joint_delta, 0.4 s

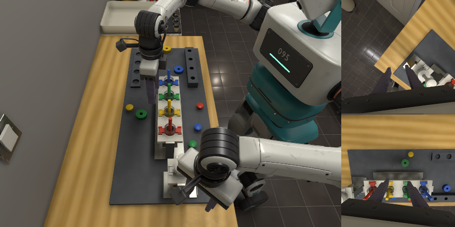R joints 110 20 -100 69 -71 94 -103, 543 -115 205, 0 0 -100, -48 -88 0, 64. L joints 120 36 -119 73 -64 88 59, 548 268 195, 0 0 -100, 47 -88 0, 50. Torso joints 391. Base. Camera 691 401 777, -23 -57 -79, -93 36 2

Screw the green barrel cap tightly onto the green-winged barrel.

R415533464481446420290500 L500499500499500500500500
